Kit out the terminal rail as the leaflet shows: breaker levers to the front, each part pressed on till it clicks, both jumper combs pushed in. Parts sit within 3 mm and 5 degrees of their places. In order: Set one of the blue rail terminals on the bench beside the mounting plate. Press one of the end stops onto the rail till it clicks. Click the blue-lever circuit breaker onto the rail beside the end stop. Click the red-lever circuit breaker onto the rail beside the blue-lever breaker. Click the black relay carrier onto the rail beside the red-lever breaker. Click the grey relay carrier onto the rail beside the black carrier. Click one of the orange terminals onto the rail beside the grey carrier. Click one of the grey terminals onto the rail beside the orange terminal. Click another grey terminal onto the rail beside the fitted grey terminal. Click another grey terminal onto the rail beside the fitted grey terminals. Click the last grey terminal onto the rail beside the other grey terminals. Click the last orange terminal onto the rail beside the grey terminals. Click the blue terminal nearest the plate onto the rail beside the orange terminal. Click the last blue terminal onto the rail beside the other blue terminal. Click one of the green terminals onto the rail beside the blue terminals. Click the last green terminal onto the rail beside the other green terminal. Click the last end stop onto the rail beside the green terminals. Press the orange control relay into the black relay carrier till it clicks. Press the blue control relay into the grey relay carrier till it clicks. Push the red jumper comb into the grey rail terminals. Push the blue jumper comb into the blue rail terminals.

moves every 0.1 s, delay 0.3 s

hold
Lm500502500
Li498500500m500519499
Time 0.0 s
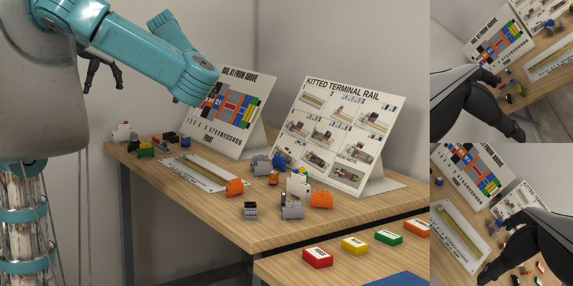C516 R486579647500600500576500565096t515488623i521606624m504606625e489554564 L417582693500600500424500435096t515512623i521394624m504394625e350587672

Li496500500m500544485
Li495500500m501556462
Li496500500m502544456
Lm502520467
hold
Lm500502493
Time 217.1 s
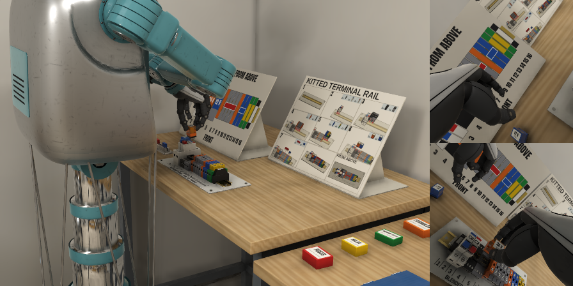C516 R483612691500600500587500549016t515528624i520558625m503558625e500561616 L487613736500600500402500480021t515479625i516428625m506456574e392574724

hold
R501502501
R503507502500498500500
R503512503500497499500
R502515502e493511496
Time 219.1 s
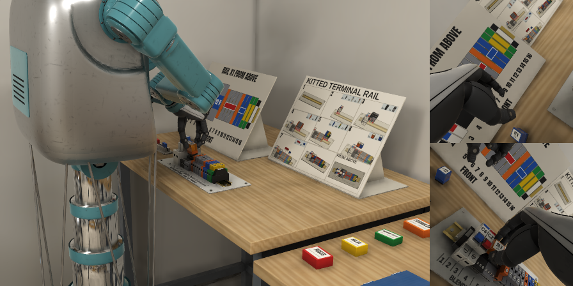C516 R484626692503600496586500552021t513524625i520560626m503561626e492569614 L487614736500600500402500480021t515479625i516428625m506456574e392574724

Rt501502500i501505500
Ri501499501
Ri500496501m501501501
Ri500497500
hold
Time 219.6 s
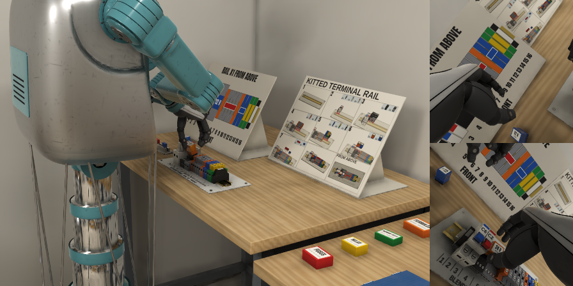C516 R484626692503600496586500552037t515521625i521574625m503571625e492569614 L487614736500600500402500480021t515479625i516428625m506456574e392574724

hold
Rt500506500i500495500m500494500
hold
Rt500506500i500495500m500494500
Rt500506500i500495500m500494500
Rt500505500i500495500m500494500
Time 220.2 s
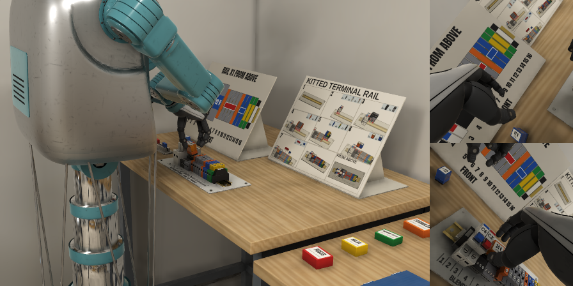C516 R484626692503600496586500552031t515524625i521569625m504569626e492569614 L487614736500600500402500480021t515479625i516428625m506456574e392574724

Rt500505500i500494500m500494500
Rt500500499i500494499m500499499
Ri500493499
Rt500509497i500495498m500496498
Rt502519495i500492497m500493498
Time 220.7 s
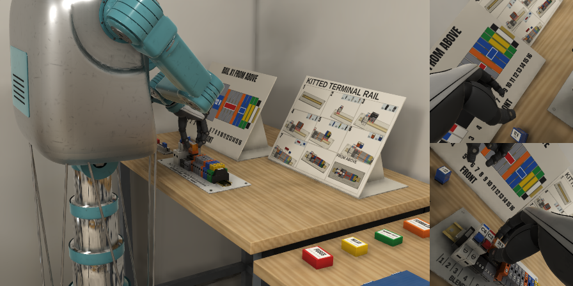C516 R484626692503600496586499552018t515529625i521563626m504562626e492569614 L487614736500600500402500480021t515479625i516428625m506456574e392574724

Rt503526492i499488495m500491497
hold
Rt501517495i500490497m500493497
Rt501516495
hold
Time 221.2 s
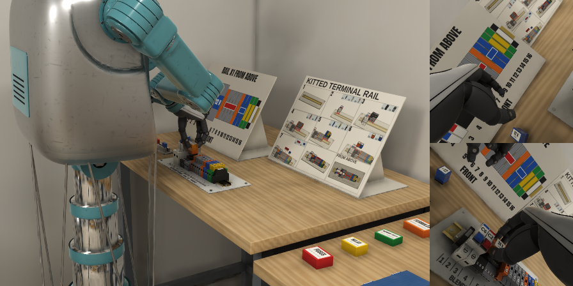C516 R484626692503600496586500552015t515531624i520562625m504562626e492569614 L487614736500600500402500480021t515479625i516428625m506456574e392574724

R500498500
hold
hold
R499500500
R499501500
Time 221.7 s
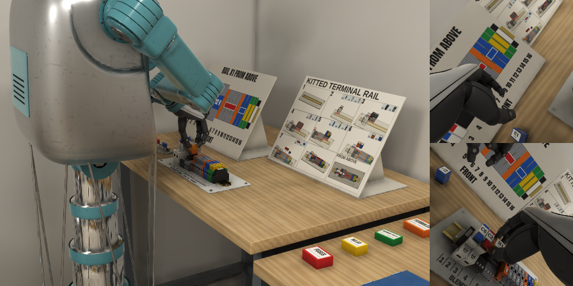C516 R484626692503600496586500552016t515531624i521562625m504562626e492569614 L487614736500600500402500480021t515479625i516428625m506456574e392574724

Rt500509498i500495499m500496499
Rt500501500i500499500m500499500
R500501500t500499500i500501500m500501500
Rt500499500i500502500m500502500
Rt500499500i500503500m500502500
Rt500498500i500503500m500503500
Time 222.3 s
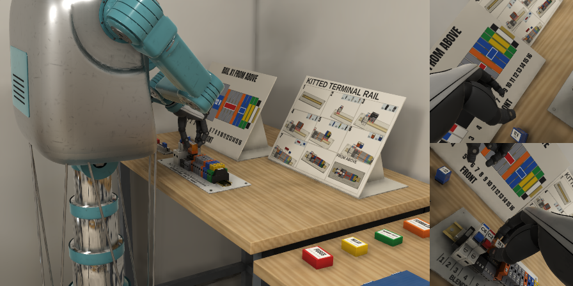C516 R484626692503600496586499552018t515529625i521563626m504562626e492569614 L487614736500600500402500480021t515479625i516428625m506456574e392574724

Rt500492500i500509500m500508500
Rt500493499i500510499m500507499
R500500501t500495499i500510499
Rt500499500i500503500
Ri500499501
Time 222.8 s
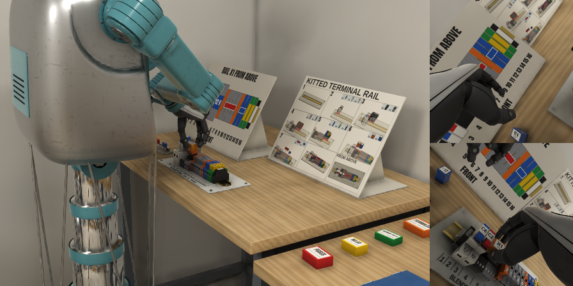C516 R484626692503600496586500552032t515523625i521570625m504570626e492569614 L487614736500600500402500480021t515479625i516428625m506456574e392574724

hold
hold
Ri500499500
hold
hold
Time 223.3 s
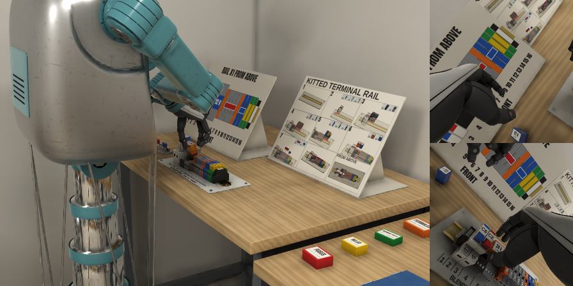C516 R484626692503600496586500552035t515522625i521572626m504571625e492569614 L487614736500600500402500480021t515479625i516428625m506456574e392574724

Rt500506500i500494500m501495500
hold
Rt500506500i500494500
Rt500506499i500499499m500495500
Rt500505499m500495500
Rt500505500
Rt500499500m499500500
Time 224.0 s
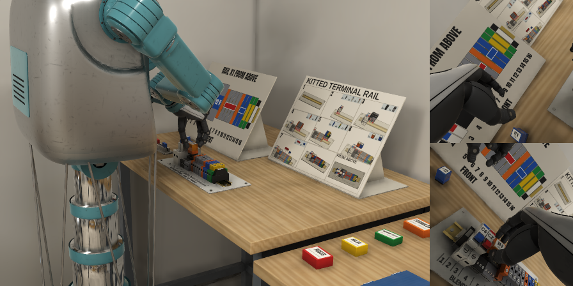C516 R484626692503600496586500552023t515528625i521567626m504566625e492569614 L487614736500600500402500480021t515479625i516428625m506456574e392574724

Rt500506498i500495499m500499499
Rt501513495i500490498m500496498
Rt501519493i499486496m501493497
Ri499488497
Rt500511497i500492498m500494498
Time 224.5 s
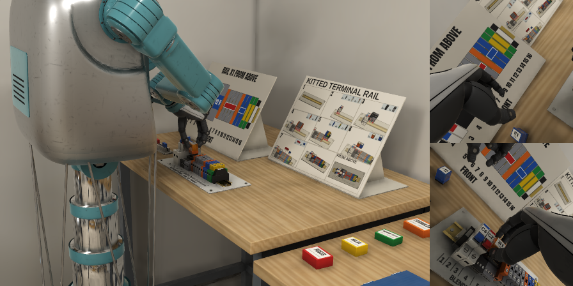C516 R484626692503600496586500552017t516533624i521566625m504564625e492569614 L487614736500600500402500480021t515479625i516428625m506456574e392574724

Rt500510497
R500498500
R499497500
R499499500
hold
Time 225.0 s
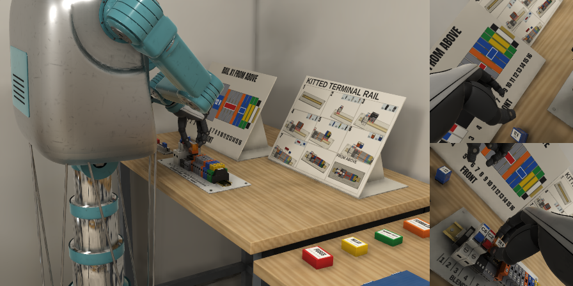C516 R484626692503600496586500552016t515533623i521565625m504564625e492569614 L487614736500600500402500480021t515479625i516428625m506456574e392574724

R499502500
Rt500506499i500496499m500497499
Rt500501500i500499500m500499500
Rt500499500i500501500m500501500
Rt500499500i500502500m500502500
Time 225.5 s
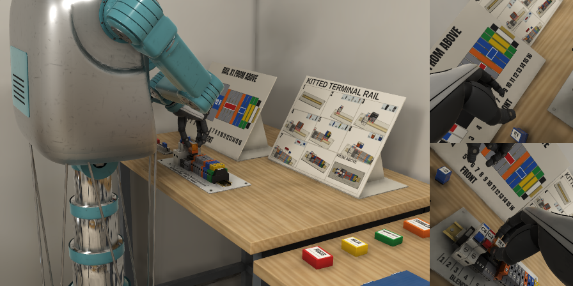C516 R484626692503600496586499552017t515533624i521565625m504564625e492569614 L487614736500600500402500480021t515479625i516428625m506456574e392574724

Rt500498500i500503500m500503500
Rt500498500i500503500m500503500
Rt500493500i500507500m500505500
Ri500508501m500505500
Rt500494500i501509501
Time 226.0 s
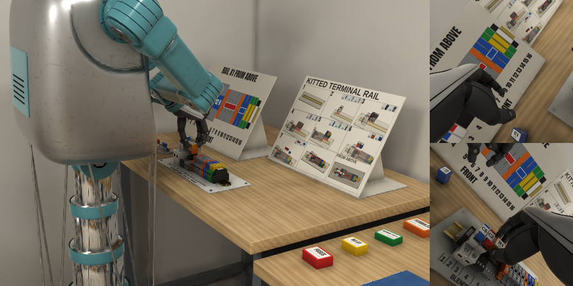C516 R484626692503600496586499552022t515530624i521567625m504567625e492569614 L487614736500600500402500480021t515479625i516428625m506456574e392574724

Ri500504500
Ri500499500
Ri500496500
hold
hold
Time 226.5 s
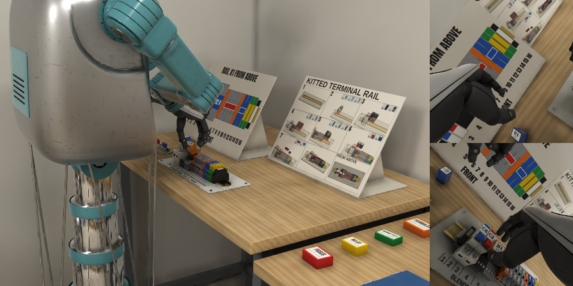C516 R484626692503600496586500552036t515523624i521575625m504572625e492569614 L487614736500600500402500480021t515479625i516428625m506456574e392574724

R499501498502500497500
R498501496505501494500i500499500e496509493
R498500495506502493500e494512491
R498500495506501494500e495510492
R499501497504501496500e498506495
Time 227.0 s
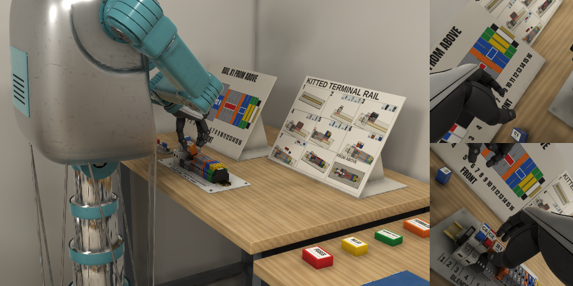C516 R483626691507600500586494551034t515523624i521572625m504572625e491571613 L487614736500600500402500480021t515479625i516428625m506456574e392574724

hold
hold
Rt500502500i500497500m500497500
Rt500504500i500495500m500495500
Ri500495500m500495500
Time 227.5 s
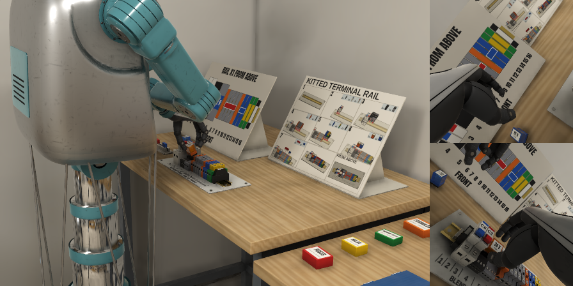C516 R483626690513599505586486549034t515523624i521571625m504572625e490574611 L487614736500600500402500480021t515479625i516428625m506456574e392574724

Rt500504500i500495500m500495500
Rt500503500i500495500m500495500
Rt500503500i500495500m500495500
Rt500503500i500494500m500495500
Rt500501500i500494500m500495500
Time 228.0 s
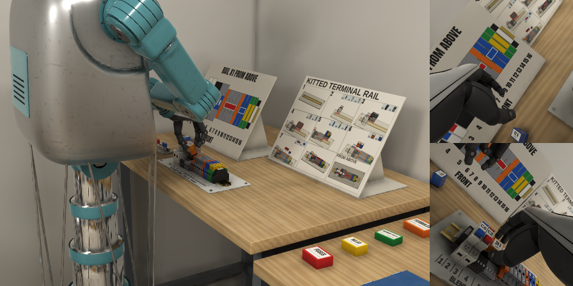C516 R483626690513599505586486549021t515527624i521563626m504564625e490574611 L487614736500600500402500480021t515479625i516428625m506456574e392574724

Ri500498500m500499500
Rt501509498i499495498m500498499
Rt502518495i499491496m500496498
Rt502522493i499488495m501494497
hold
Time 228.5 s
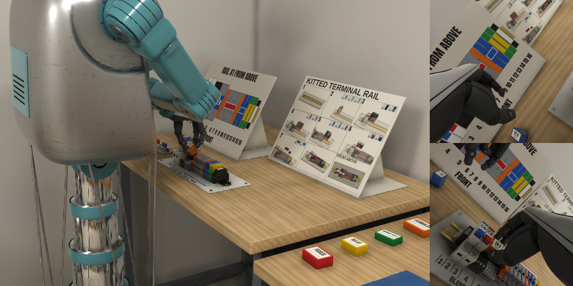C516 R483626690513599505586486549019t515527624i521560626m504561626e490574611 L487614736500600500402500480021t515479625i516428625m506456574e392574724

Rt502521494i499486495m501492497
hold
R500498500
R500497500e497503498
R501497501498500503500
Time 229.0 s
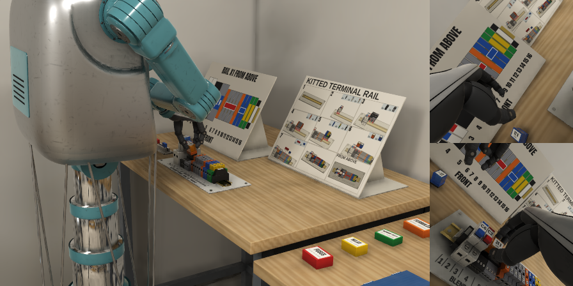C516 R483626690513599505586486549016t515530624i520560625m505561625e490574611 L487614736500600500402500480021t515479625i516428625m506456574e392574724

R502499502496500507500
R503499502495500508500
R502499502496500508500
R501499501498500505500
hold
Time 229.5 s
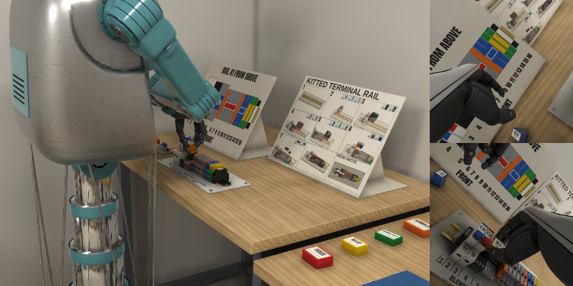C516 R484625691504600500587497550016t515530624i520560626m505561626e490574611 L487614736500600500402500480021t515479625i516428625m506456574e392574724

R500499500
hold
R500500501
R501501501498500501500
R501501501496499501500
R501502501
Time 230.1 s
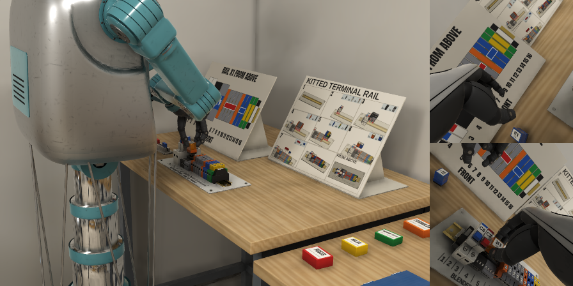C516 R484625691501600499587500550016t515530624i520560626m505561626e490573611 L487614736500600500402500480021t515479625i516428625m506456574e392574724

R501503501499500500500t501515495i500489496m500494497
Rt500505499i500496499m500498499
Rt500499500i500501500m500501500
Rt500499500i500502500
Rt500499500i500502500m500502500
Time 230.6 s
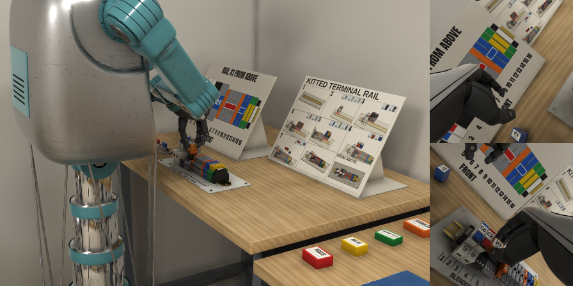C516 R484626691500600495587503550017t515529624i521560626m504561626e490572613 L487614736500600500402500480021t515479625i516428625m506456574e392574724

Rt500498500i500502500m500503500
Rt500495500i500507500m500508500
Rt500495500m500507500
Rt500497500
Rt500501500m500501500
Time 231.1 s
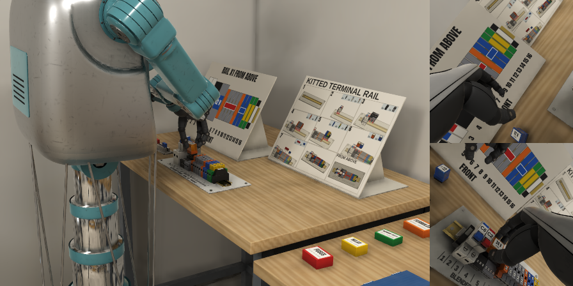C516 R484626691500600495586503550027t515525625i521566626m504567626e490573613 L487614736500600500402500480021t515479625i516428625m506456574e392574724

hold
Rt500501500
hold
hold
R498501499502500497500
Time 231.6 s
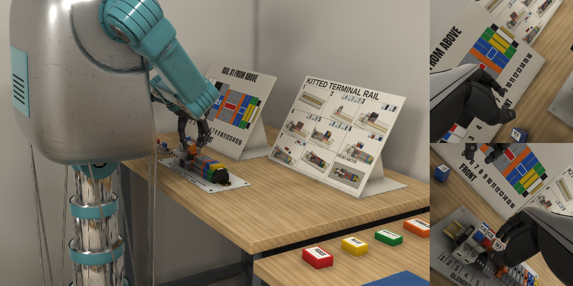C516 R484626691500600495587503550030t515524625i521569626m504569626e490573613 L487614736500600500402500480021t515479625i516428625m506456574e392574724

R497503498505500494500
R497503497506501493500
R498503497506501494500
hold
R499501499501500499500
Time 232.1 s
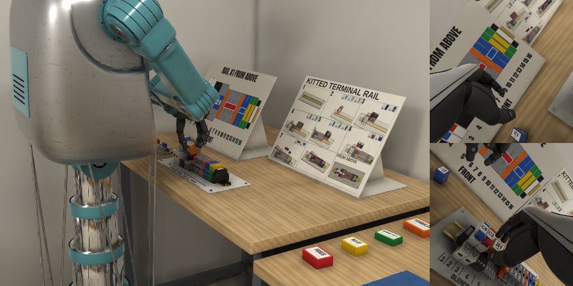C516 R483627691507600501587494550030t515524625i521569626m504569626e489574611 L487614736500600500402500480021t515479625i516428625m506456574e392574724

hold
R500500500t500505500i501494500m500494500
hold
Rt500505500i500494500m500494500
Rt500505500i500493500m500494500
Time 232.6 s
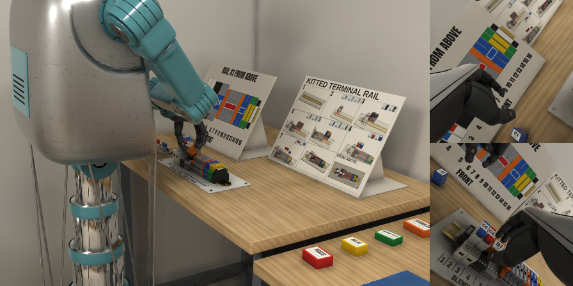C516 R483627690510599504587490549029t515525625i521568626m504568626e489575610 L487614736500600500402500480021t515479625i516428625m506456574e392574724

Rt500505500i500494500m500494500
Rt500501499i500497499m500499499
Rt501512496i499493497m500497498
Rt502523492i499487495m500494497
Rt503530489i499482493m500491496
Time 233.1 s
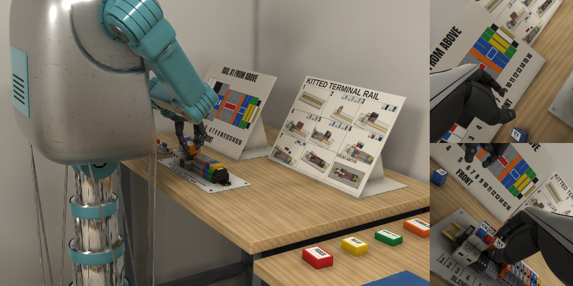C516 R483627690510599504587490549018t515528625i521561626m504561626e489575610 L487614736500600500402500480021t515479625i516428625m506456574e392574724

Rt503528489
Rt503528489i499481492m500490495
hold
hold
R500498500
